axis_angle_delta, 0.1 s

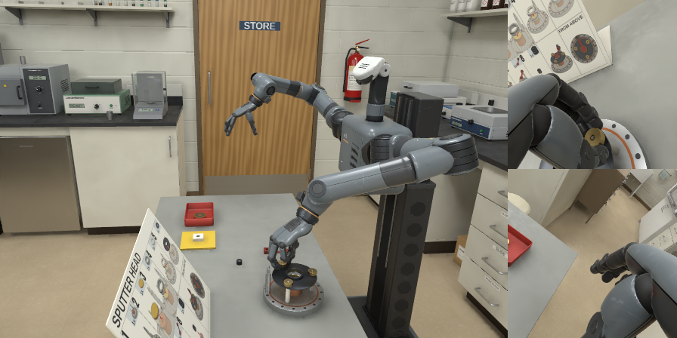R 521 -273 290, 0 -1 -100, 100 0 0, 96, tips 17 -13 122, 29 106 123, 6 107 125, -18 107 121. L 453 423 86, 1 -1 -100, -92 -40 -1, 19, tips 17 -29 123, 25 -63 125, 6 -65 124, -14 -43 56. Base. Camera 636 1342 681, -10 -94 -33, -99 10 2

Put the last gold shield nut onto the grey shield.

right position: 0.0 0.0 0.0
left position: 0.0 0.0 -0.1; rotation: -0.98 0.03 -0.17 0.1; gripper: 2.3; thumb: 0.0 0.3 0.0; index: 0.0 -0.3 0.0; middle: 0.0 -0.3 0.0; ring: 0.0 0.0 0.0
base: 0.0 0.0 0.0
